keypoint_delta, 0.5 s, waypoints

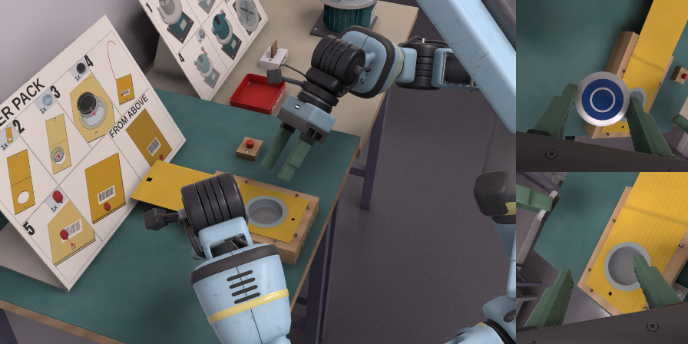R 34 790 858, -49 69 -53, -35 40 85, 66. L -63 802 715, -3 86 52, 18 -50 84, 55. Base. Camera 920, 0 68 73, 100 0 0

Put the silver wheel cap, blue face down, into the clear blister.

R535486564506372458470410408 L529515508517398552561439605 B500500500
